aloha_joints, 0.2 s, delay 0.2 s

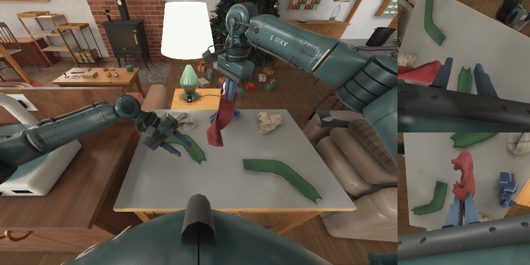R joints 96 19 -80 68 -89 103 -69, 553 -105 1055, 0 0 -100, 88 48 0, 6. L joints 64 45 -71 106 102 -63 69, 419 53 936, -10 -67 -74, -33 72 -61, 40. Torso joints 391. Base. Head 0 45. Camera 110 0 1321, 71 0 -71, 0 -100 0
[1.125, 0.785, -1.247, 1.856, 1.783, -1.107, 1.210, 0.37, 1.667, 0.337, -1.402, 1.189, -1.559, 1.795, -1.206, 0.06, 0.391, 0.000, 0.000, 0.000, -0.001, 0.786]

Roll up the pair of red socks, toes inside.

[1.038, 0.789, -1.253, 1.886, 2.143, -0.618, 1.405, 0.37, 1.666, 0.337, -1.402, 1.189, -1.560, 1.794, -1.205, 0.04, 0.392, 0.000, 0.000, 0.000, -0.001, 0.787]
